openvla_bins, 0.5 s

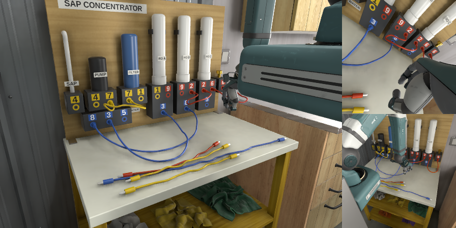R 224 -15 878, 0 95 31, -18 -31 94, 7, tips 18 31 106, 18 63 107, 7 43 74. Camera 404, 1 -95 -32

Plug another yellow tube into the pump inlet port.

124 175 121 145 83 78 20 128 128 128 128 128 128 128 128 128
